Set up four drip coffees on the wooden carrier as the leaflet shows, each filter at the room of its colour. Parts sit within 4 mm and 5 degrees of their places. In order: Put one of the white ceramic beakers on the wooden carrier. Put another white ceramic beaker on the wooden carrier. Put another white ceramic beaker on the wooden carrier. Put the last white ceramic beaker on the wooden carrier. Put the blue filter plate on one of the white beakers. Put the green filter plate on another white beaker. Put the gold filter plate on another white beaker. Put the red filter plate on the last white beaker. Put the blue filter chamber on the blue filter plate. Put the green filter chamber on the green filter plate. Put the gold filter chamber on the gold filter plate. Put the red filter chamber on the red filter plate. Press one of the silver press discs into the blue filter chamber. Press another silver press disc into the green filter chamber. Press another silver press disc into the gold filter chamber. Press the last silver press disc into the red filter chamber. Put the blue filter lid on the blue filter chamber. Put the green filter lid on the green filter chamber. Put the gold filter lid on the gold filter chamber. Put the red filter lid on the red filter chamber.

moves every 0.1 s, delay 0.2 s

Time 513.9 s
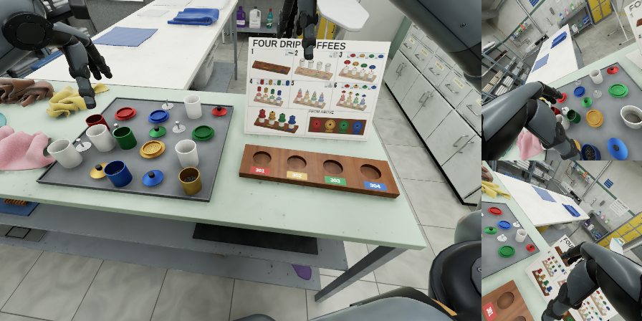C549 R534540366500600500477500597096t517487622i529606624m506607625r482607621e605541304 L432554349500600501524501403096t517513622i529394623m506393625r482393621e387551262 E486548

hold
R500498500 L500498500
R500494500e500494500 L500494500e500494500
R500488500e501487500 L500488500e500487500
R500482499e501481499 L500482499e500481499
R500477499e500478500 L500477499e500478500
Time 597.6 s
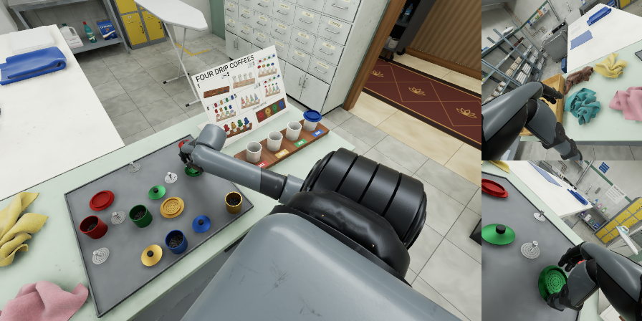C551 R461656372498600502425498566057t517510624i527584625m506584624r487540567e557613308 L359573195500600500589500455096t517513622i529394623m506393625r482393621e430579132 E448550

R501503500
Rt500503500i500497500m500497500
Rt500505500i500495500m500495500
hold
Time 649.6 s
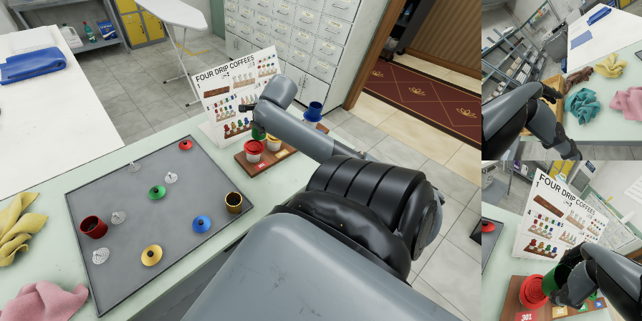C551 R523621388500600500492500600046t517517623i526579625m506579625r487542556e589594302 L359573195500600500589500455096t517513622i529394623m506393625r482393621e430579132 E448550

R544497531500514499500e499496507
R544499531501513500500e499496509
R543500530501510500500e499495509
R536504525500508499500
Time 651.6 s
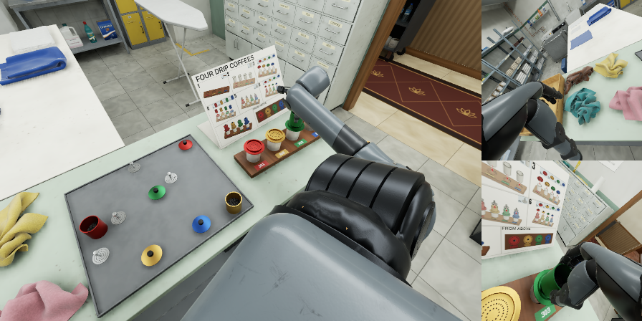C551 R560630414500600500528500596046t517517623i526579625m506579625r487542556e586594306 L359573195500600500589500455096t517513622i529394623m506393625r482393621e430579131 E448550

R500504500
hold
R500501500
hold
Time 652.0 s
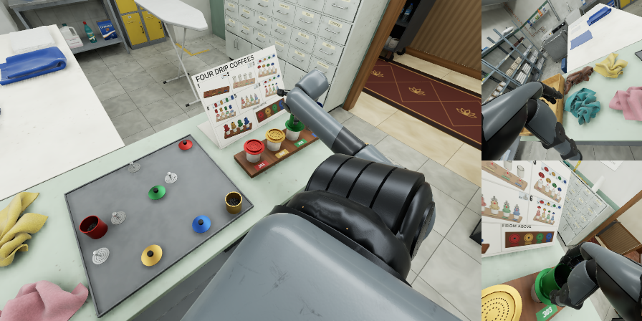C551 R560632414500600500528500596046t517517623i526579625m506579625r487542556e586595306 L359573195500600500589500455096t517513622i529394623m506393625r482393621e430579131 E448550

hold
Rt500510499i500495499m500495499r500501500
R500500500t500503500i500498500m500498500
Rt500499500i500501500m500501500r500499500
Rt500499500i500502500r500499500
Rt500499500i500502500m500502500
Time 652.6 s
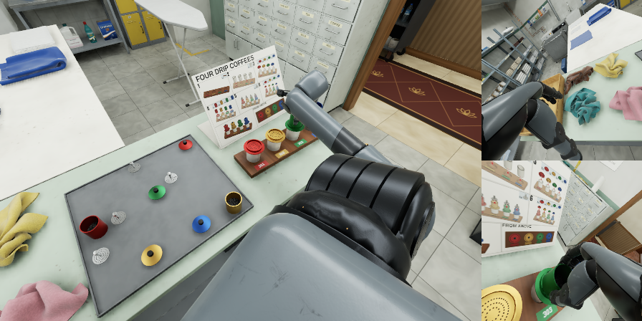C551 R560632414500600500528500596047t517516624i526579625m506579625r486543556e586595306 L359573195500600500589500455096t517513622i529394623m506393625r482393621e430579132 E448550

Rt500498500i500503500m500503500
Rt500495500i500504500m500505500r500500502
R500499500m500504500r500499505
Rm500502500r500499505
R500499500r500499506
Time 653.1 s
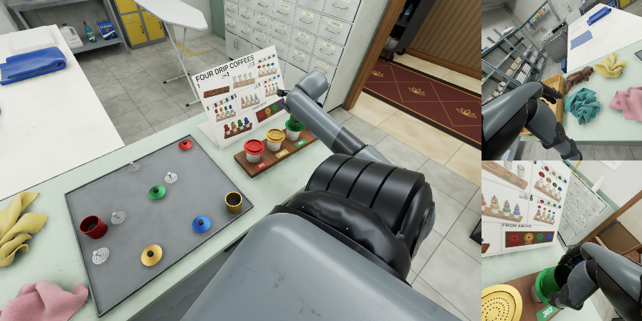C551 R560632414500600500528500596056t516512624i527584625m506584625r487542557e586595306 L359573195500600500589500455096t517513622i529394623m506393625r482393621e430579132 E448550

R500494500r500500505
R500488500t500497500i500502500m500502500r500500504
R499480499t500496500i500503500m500503500r500500503
R498474496500498500500e507491502
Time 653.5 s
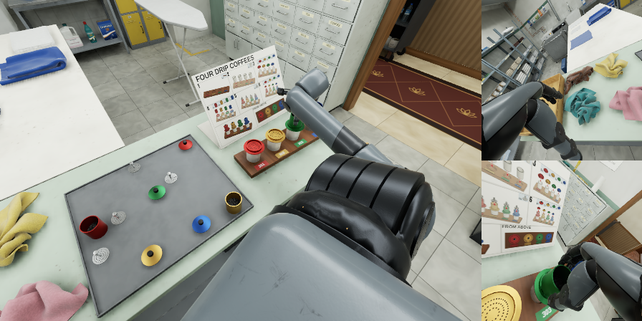C551 R560630414500600500528500596059t516510624i527585625m506585625r487540565e586595306 L359573195500600500589500455096t517513622i529394623m506393625r482393621e430579131 E448550

R491475487500493500500e510492495
R484482477500488500500e511496487
R481488473500485500500e511498483
R482494474500483500500
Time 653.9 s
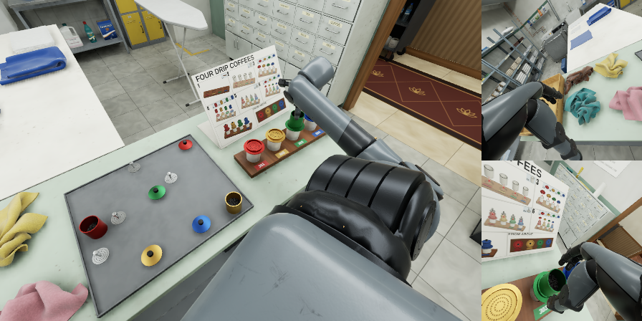C551 R557621410500600500521500598065t516506624i527587625m506588625r487540567e589592305 L359573195500600500589500455096t517513622i529394623m506393625r482393621e430579131 E448550

R482498476500482500500
R483500477500482500500
R484501479500482500500
R485501480499482500500
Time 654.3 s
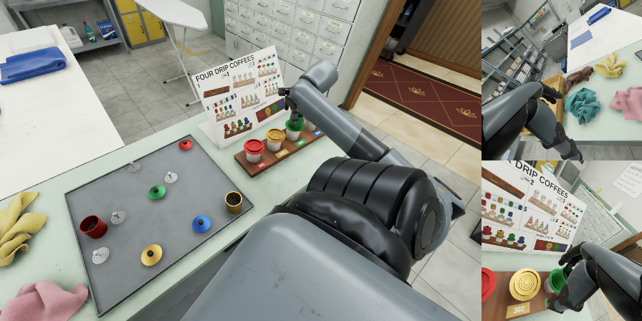C551 R548618399500600501495499600065t516506624i527587625m506588625r487540567e593591298 L359573195500600500589500455096t517513622i529394623m506393625r482393621e430578132 E448550

R486501481499482500500
R486502481500483501500
R486502482500483501500
R487502482499482500500
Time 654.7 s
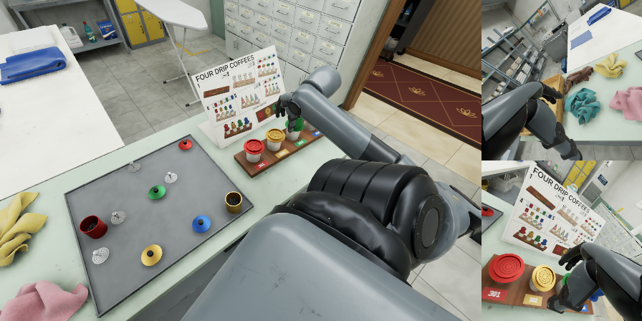C551 R542619390501600500468500595065t516506624i527587625m506588625r487540567e596590292 L359573195500600500589500455096t517513622i529394623m506393625r482393621e430578132 E448550

R488502483499482500500
R487503483500482500500e507491494
R487503483500483500500
R487503483500483501500
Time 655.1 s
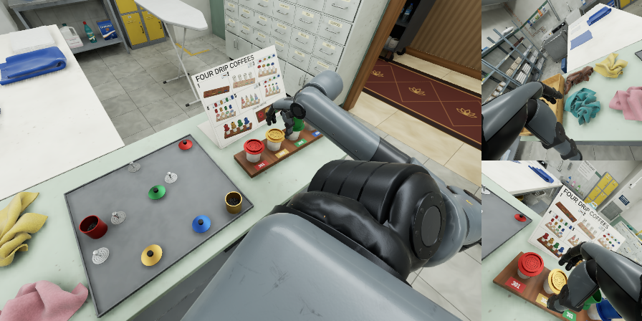C551 R536620382500600500444500583065t516506624i527587625m506588625r487540567e598588288 L359573195500600500589500455096t517513622i529394623m506393625r482393621e430578132 E448550

R488504483500482501500
R488504483500482500500
R487504484499482500500
R488504484499482500500
